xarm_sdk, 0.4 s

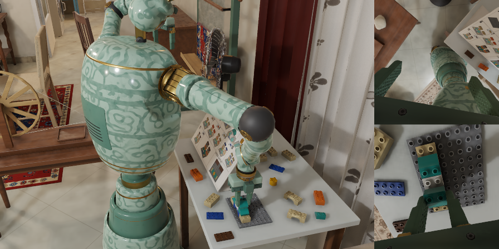R 204 -425 66, -1 1 -100, 89 -46 -1, 30. L 351 221 488, 1 1 -100, 1 -100 -1, 110. Base. Camera -568 -1041 932, 56 67 -49, 76 -64 -1
right.set_servo_cartesian([204.3, -425.3, 66.0, -179.5, -0.1, 62.8])
right.set_gripper_position(235)
left.set_servo_cartesian([351.1, 221.0, 488.0, -179.4, -0.3, 0.4])
left.set_gripper_position(850)
base.move(0.0, 0.0, 0.0)

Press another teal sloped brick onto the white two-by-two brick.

right.set_servo_cartesian([204.6, -423.7, 65.5, -179.6, -0.1, 62.8])
right.set_gripper_position(0)
left.set_servo_cartesian([351.1, 221.1, 488.1, -179.4, -0.3, 0.3])
base.move(-0.1, 0.0, 0.0)
